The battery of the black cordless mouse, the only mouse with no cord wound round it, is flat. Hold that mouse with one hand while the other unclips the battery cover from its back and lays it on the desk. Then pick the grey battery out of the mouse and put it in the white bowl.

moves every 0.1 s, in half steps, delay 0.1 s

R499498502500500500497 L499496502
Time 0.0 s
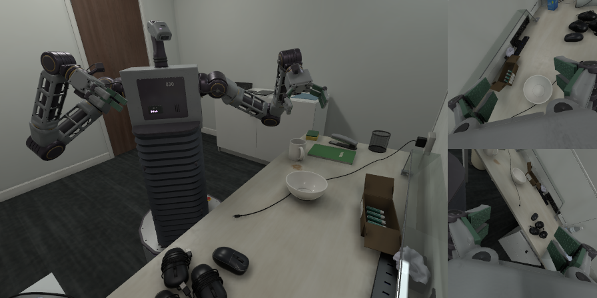C525 R406540435578558477500463407112e305588468 L569552440511564424401512496112e561589550

R507506493500502500500 L492502495500506500500
R522518481503504499493 L482512484501514498493
R539530466506506499500 L473524468503522499500
R555542452508510498495 L463532457506530499495
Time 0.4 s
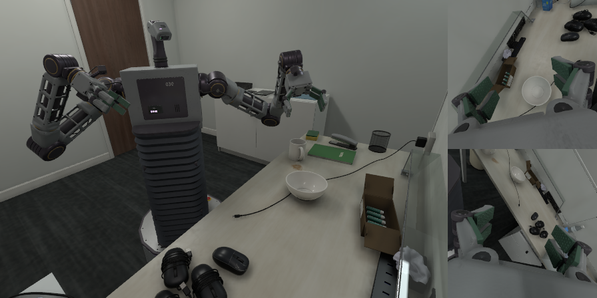C525 R411544431578558476497465406105e307588467 L566555436504565424401512505105e562588550

R562548445508512498500 L459536452506534499500
R563548443508512498495 L458538451504536498496
R564548446508512498500e547522478 L458538451503538499500
R564550446507514497495 L457536453504538500496
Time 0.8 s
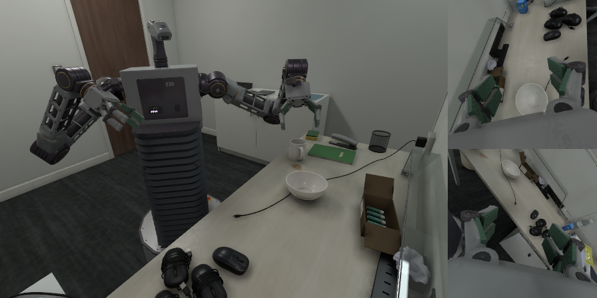C525 R425555418576560474489472405095e316591462 L557564424484568428406512532097e565584547

R563550443507514497500 L457536453504536500500
R563550443508512498495 L456536450504536498496
R561548446508512498500 L458536451504536498500
R557544449507512497500 L461534458503534499500
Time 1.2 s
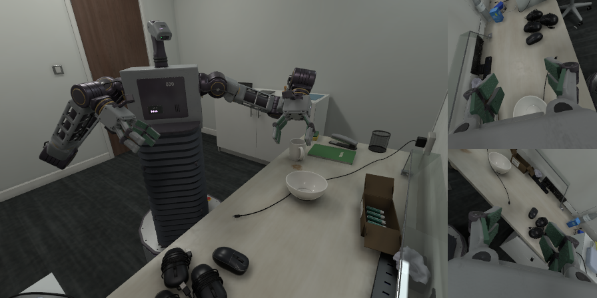C525 R439567405574561471480479404084e326594457 L548573413467571438418511557089e570574540

R550538456506510499495 L465528466503528499496
R536526471504508498500 L476516475500520500500e518444476
R523516479501506498500 L482510484500514500500e515446484
R518512483501504498500 L483508489500512500500
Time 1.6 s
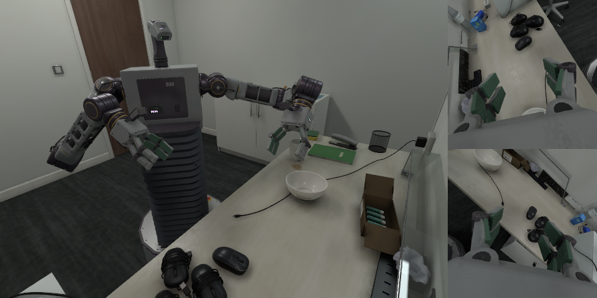C525 R448574398573561469475482405079e333596455 L543578407457572446429510570085e574563535

R518514483503504499500 L486508489500512500500
R519514481503504499500 L490510486500512500500e502490475
R522514481503504499495 L488512485501512498496e496516466
R524518477503506499500 L482514484503514499500e489542455
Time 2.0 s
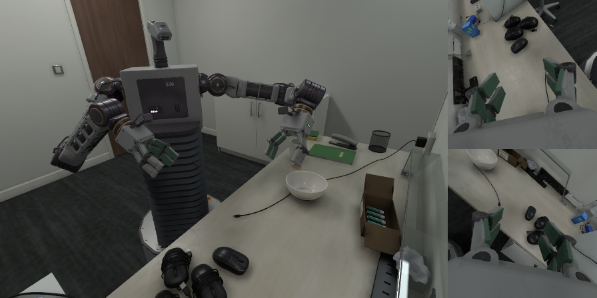C525 R452577394572562469473484405079e337596454 L541581404453573450435509575085e575559532

R528522475504506498500 L477516480503516499500e481560445
R529524473504506498500 L476516478503516499500e477560440
R534524470504506498496 L476518475503520499496
R544534462506508499500 L471526467503526499500
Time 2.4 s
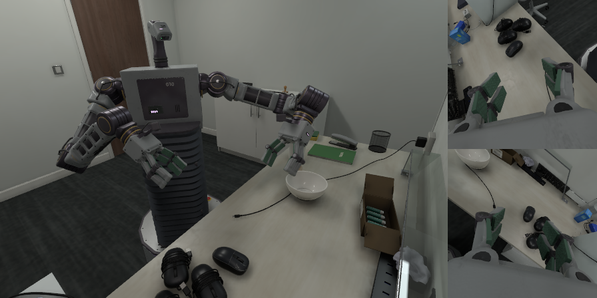C525 R459583388571562468468487406072e343597453 L536585399447574458445508583078e572569522

R554544454506510499500 L465534458503530499500
R557552449506512499500 L457542453504532498497
R557558449506510499500e567502496 L454548449504534498500
R557558449506510499500 L453554448506536499500
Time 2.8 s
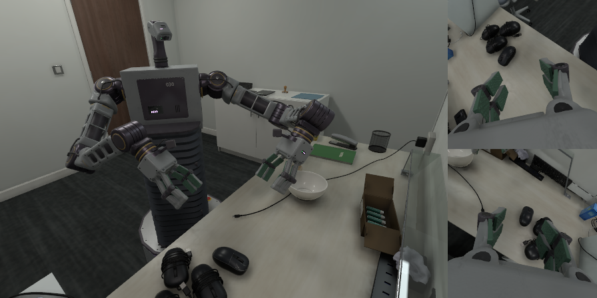C525 R472595375569564466461493408070e357597450 L528596388438575476469505595074e561578499

R556558450506510499500 L454560446506536499500
R551554454506510499500 L456558450504532498500
R546550458504510498500 L460554455504528498500
R543542463504508498500 L466548461502524497500
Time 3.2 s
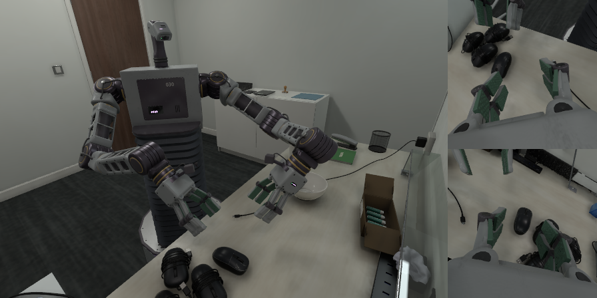C525 R484608365567565465455498411070e371594449 L518609376435576496494501600074e548579479

R537536469504506498500 L470540466501522498500
R523524479 L479526477501514498500
R507508493 L488510492
R499498502498502499500 L496498502499500497500
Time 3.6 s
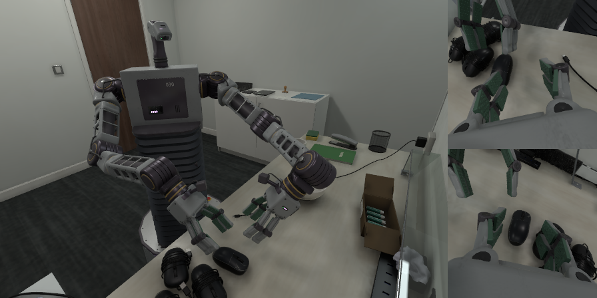C525 R490615360567566465453500412070e378592448 L514616371435576504506500600074e539576469

hold
hold
R497496501 L499498502
hold
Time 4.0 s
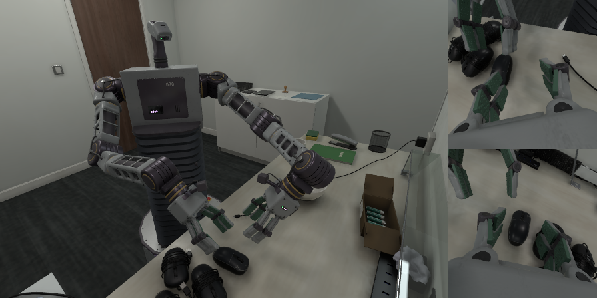C525 R490615360567565464452500412070e378592448 L514616371436577504506500600074e539576469

R496492502
R496492502
hold
hold
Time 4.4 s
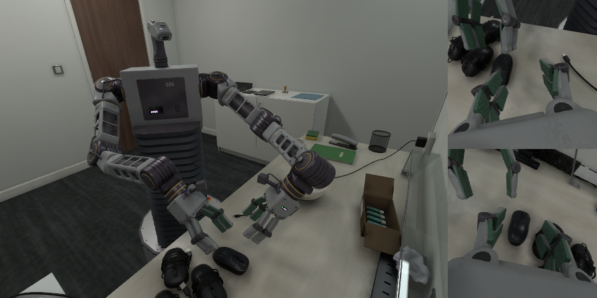C525 R490614360567565464452500412070e377592448 L514616371436577504506500600074e539576469

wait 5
R498496503 L495494504
L494492506
hold
R498496503
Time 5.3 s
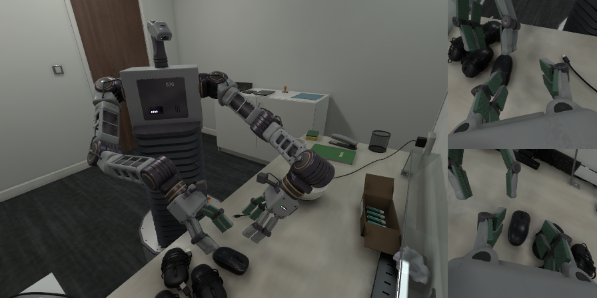C525 R490614360567565464452500412070e377592448 L514615371436577504506500600074e540576470

hold
hold
R503502499
R512512493502500501497
R521524490501502503500
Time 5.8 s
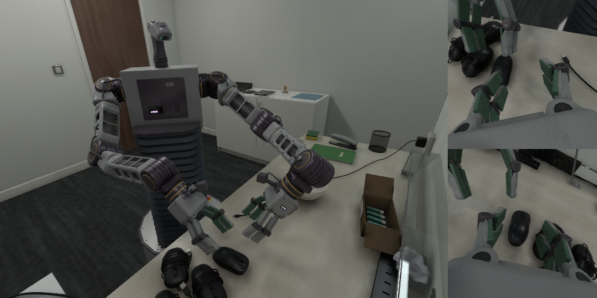C525 R491616359566566464453500412068e379591448 L513615371436577504506500600074e540576470

R522532488501502503500
R516532494
R506530499 L498496503
R499528502
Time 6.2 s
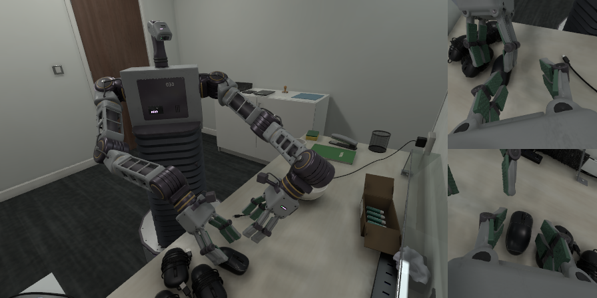C525 R495624357565567464452500412067e385589449 L514615371436577504506500600074e540576470

R497520501
R497510501
R498502503
hold
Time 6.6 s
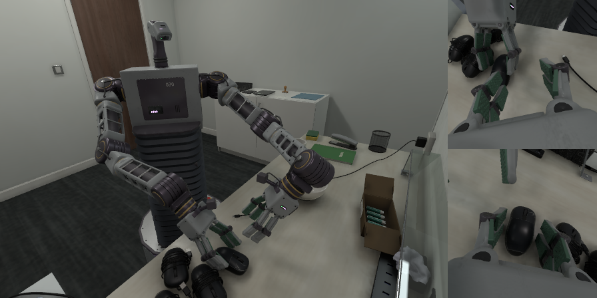C525 R495627357565567464452500412067e385590449 L514615371436577504506500600074e540576470

R496496502500502500483
hold
R498496503500500500500
hold
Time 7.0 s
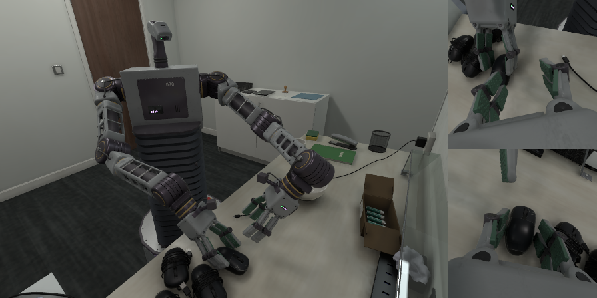C525 R495627357565567464451500413056e385590449 L514615371436577504506500600074e540576470

hold
hold
R499494502500500500494
hold
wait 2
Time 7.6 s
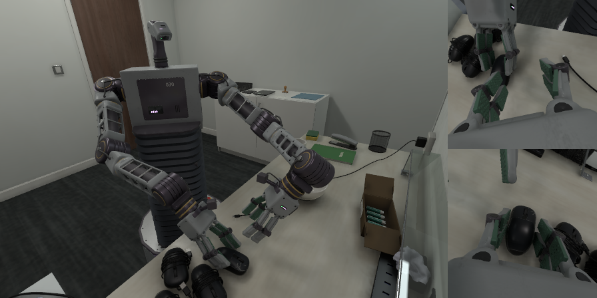C525 R495627357565567464451500413055e386590449 L514615371436577504506500600074e540576470

R497490508500496500500
R499484513500490500500
R499480521498484499500
R499482528498478499500
R499490535500472500500
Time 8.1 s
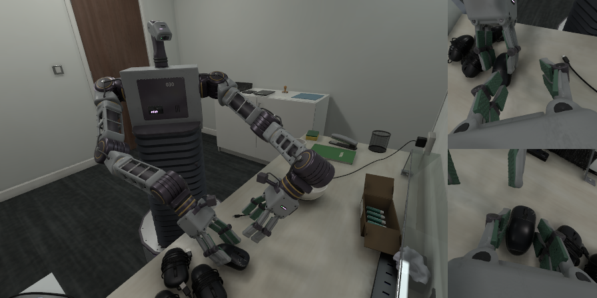C525 R496625360568567469459500409055e384590449 L514615371436577504506500600074e540576470

R501492539500468500500 L499498502
R500496540500466500500e513496501
R499498538501468498500
R501504532501476498500
